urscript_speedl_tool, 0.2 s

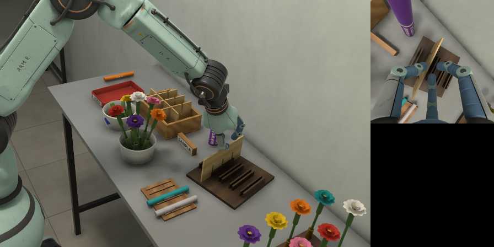R 172 678 936, 32 89 33, 72 0 -69, 22, tips 0 -19 146, 17 10 146, -17 9 147. Base. Camera 1600, 5 56 83, 100 -8 0

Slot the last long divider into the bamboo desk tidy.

speedl(in_tool([-0.025, 0.004, 0.039, 0.00, 0.00, 0.00]), a=5)
rq_move(214)
set_thumb([0.000, 0.000, 0.000])
set_index([0.000, 0.000, 0.000])
set_middle([0.000, 0.000, 0.000])
set_base([0.000, 0.000, 0.00])
